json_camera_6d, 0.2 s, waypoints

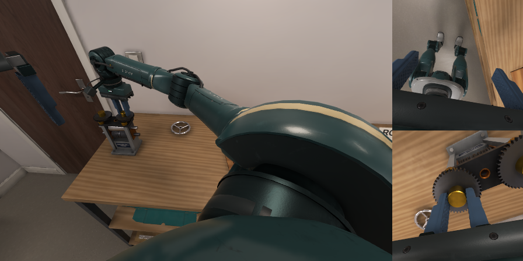R -299 -77 621, -1 74 67, -96 -19 19, 25. L -242 11 182, 0 75 66, 58 -54 61, 110. Base. Head -54 41. Camera 574, 0 -75 -66
{"right": {"position": [-0.299, -0.077, 0.621], "rotation": [-0.266, 0.649, -0.713, -0.964, -0.186, 0.191], "gripper": 0.025}, "left": {"position": [-0.242, 0.011, 0.182], "rotation": [-0.812, -0.386, 0.438, 0.584, -0.537, 0.609], "gripper": 0.110}, "base": [0.000, 0.000, 0.000], "head": [-0.947, 0.722]}

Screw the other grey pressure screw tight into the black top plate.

{"right": {"position": [-0.300, -0.077, 0.620], "rotation": [-0.361, 0.628, -0.690, -0.933, -0.249, 0.261], "gripper": 0.010}, "left": {"position": [-0.242, 0.012, 0.182], "rotation": [-0.812, -0.386, 0.438, 0.584, -0.537, 0.609], "gripper": 0.110}, "base": [0.000, 0.000, 0.000], "head": [-0.946, 0.721]}
